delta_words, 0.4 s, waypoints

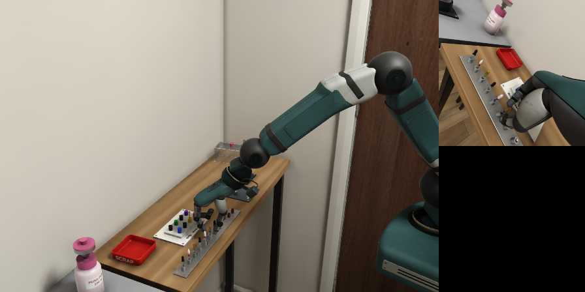R -28 621 931, 0 100 0, -100 0 3, 8, tips 15 31 124, 16 63 125, 7 44 74. Camera 661, 0 39 92, 100 0 0

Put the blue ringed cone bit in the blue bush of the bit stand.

R right 1 down 1 tipaway 0 close 5t500504500i500497500m499500500
